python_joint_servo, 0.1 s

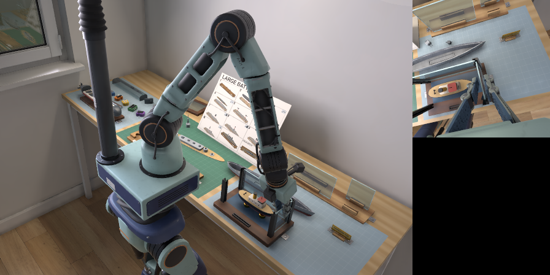R joints 57 27 -11 133 69 28 -131, 274 -319 116, 39 0 -92, 0 -100 0, 17. Torso joints 409. Base. Camera -504 -733 936, 59 59 -55, 73 -68 4
arm.servo_j([0.998, 0.473, -0.193, 2.318, 1.207, 0.492, -2.289])
arm.gripper.move(0.017)
torso.move(0.409)
base.move(0.000, 0.000, 0.000)

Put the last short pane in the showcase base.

arm.gripper.move(0.018)
